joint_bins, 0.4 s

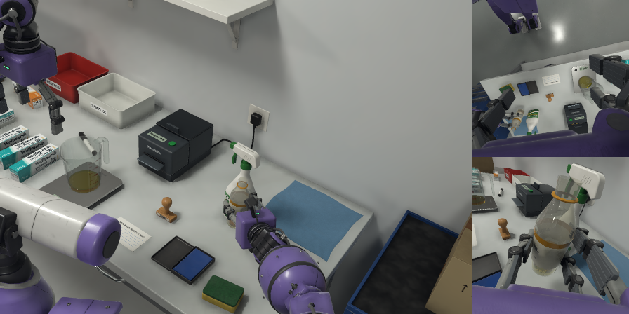R joints 108 81 -93 105 42 5 -129, 712 -77 166, 59 75 -30, 78 -62 0, 53. L joints 39 141 30 99 -30 110 -138, 344 229 476, 0 0 -100, 0 100 0, 128. Torso joints 419. Camera -159 -561 1071, 69 41 -60, 57 -81 11

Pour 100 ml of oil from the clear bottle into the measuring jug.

145 134 78 88 117 186 139 86 128 128 128 128 128 128 128 255 128
